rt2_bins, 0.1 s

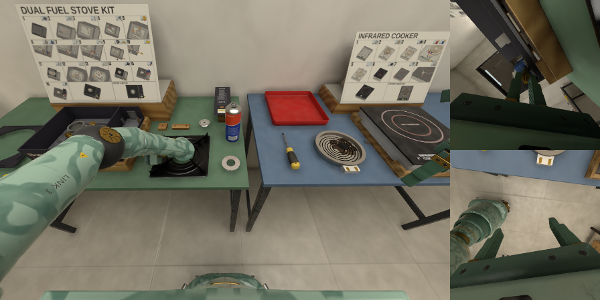R 333 -429 256, 0 0 -100, 34 -94 0, 92. L 542 368 82, 0 100 -3, -76 -2 -65, 15. Base. Head 0 50. Camera 153 0 545, 64 0 -76, 0 -100 0

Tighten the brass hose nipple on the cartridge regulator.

0 128 128 128 128 128 128 42 128 128 128 128 128 128 254 128 128 128 128 128
